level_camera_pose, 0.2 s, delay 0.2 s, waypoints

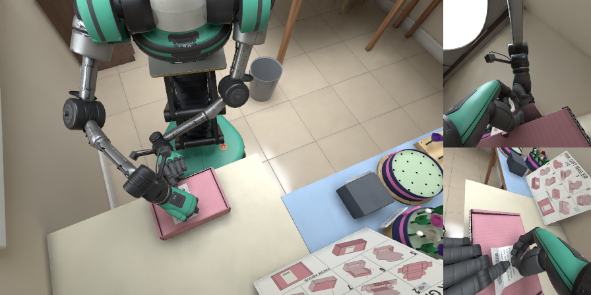R -107 763 165, -12 99 3, 94 12 -31, 0, tips 15 40 122, 23 53 123, 6 55 123, -10 41 62, -22 39 56. L -139 743 215, 39 20 -90, -20 97 13, 7, tips 15 -34 121, 15 -70 126, 6 -42 72, -10 -39 64, -21 -38 58. Base. Camera 1605, 1 90 43, 100 -1 0
R473691291488599503594512469000t500500500i500500500m500500500r500500500l500500500 L465686304539520410480597513007t500500500i500500500m500500500r500500500l500500500 B500500500

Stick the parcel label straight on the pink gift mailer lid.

R472694291487599504594514469006t500497501i501504502m500502501r500500499 L465689304540518410482598512037t500530502i500501500m500500501r500499501l500500502
